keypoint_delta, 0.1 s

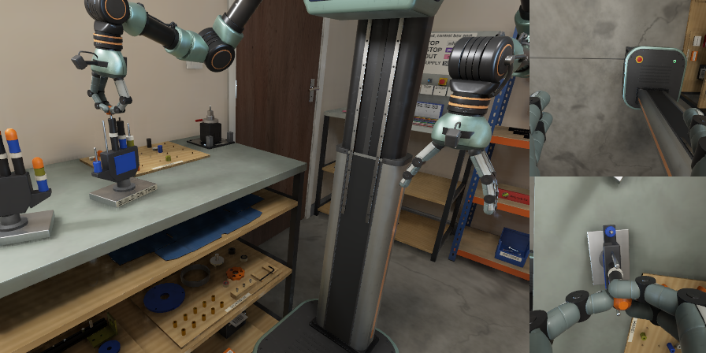R -371 151 788, -11 99 3, -88 -11 45, 2, tips 0 -12 129, 12 1 128, -12 14 132. L 350 229 555, 0 100 0, -74 0 68, 126, tips 0 75 145, 12 -74 147, -12 -74 147. Base. Camera 1226, 1 36 93, 100 -4 0

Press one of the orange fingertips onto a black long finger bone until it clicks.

R500504501497500502505501498t500509494i500506505m500482487 L500500500 B500500500
